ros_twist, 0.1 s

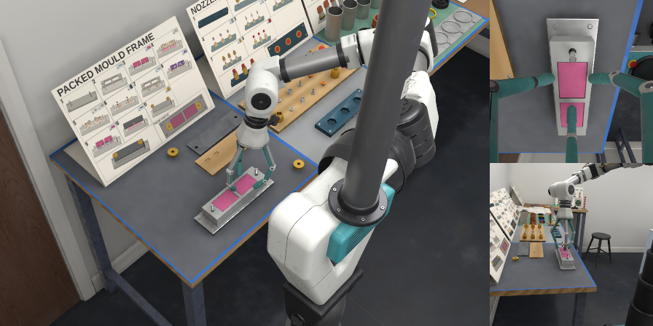R 413 -220 860, 0 21 -98, -87 49 10, 54, tips 0 -33 199, 28 18 199, -29 17 200. Base. Camera -283 517 2182, 43 -46 -78, -72 -69 1

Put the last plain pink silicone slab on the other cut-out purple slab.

twist: {linear: {x: 0.001, y: -0.002, z: 0.023}, angular: {x: 0.00, y: 0.00, z: 0.00}}
gripper: {position: 0.056}
thumb: {thumb_x: 0.000, thumb_y: 0.000, thumb_z: 0.000}
index: {index_x: 0.000, index_y: 0.000, index_z: 0.000}
middle: {middle_x: 0.000, middle_y: 0.000, middle_z: 0.000}
cmd_vel: {linear: {x: 0.000, y: 0.000}, angular: {z: 0.00}}
